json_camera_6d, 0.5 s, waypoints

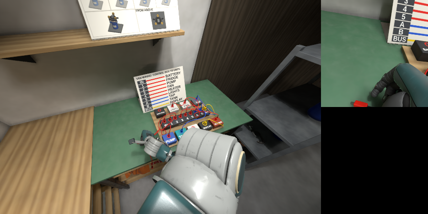R -126 222 703, -41 60 69, 0 -75 66, 13, tips 15 27 124, 15 67 125, 7 43 74, -10 40 66, -21 39 59. Base. Head -54 49. Camera 1521, 0 -65 -76
{"arm": {"position": [-0.126, 0.222, 0.703], "rotation": [-0.913, -0.269, -0.306, 0.001, -0.752, 0.659], "gripper": 0.013, "thumb": [0.015, 0.027, 0.124], "index": [0.015, 0.067, 0.125], "middle": [0.007, 0.043, 0.074], "ring": [-0.010, 0.040, 0.066], "little": [-0.021, 0.039, 0.059]}, "base": [0.000, 0.000, 0.000], "head": [-0.935, 0.856]}

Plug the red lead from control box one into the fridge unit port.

{"arm": {"position": [-0.136, 0.239, 0.725], "rotation": [-0.912, -0.305, -0.273, 0.016, -0.692, 0.722], "gripper": 0.013, "thumb": [0.015, 0.026, 0.124], "index": [0.015, 0.067, 0.125], "middle": [0.007, 0.043, 0.074], "ring": [-0.010, 0.040, 0.066], "little": [-0.021, 0.039, 0.059]}, "base": [0.000, 0.000, 0.000], "head": [-0.934, 0.856]}
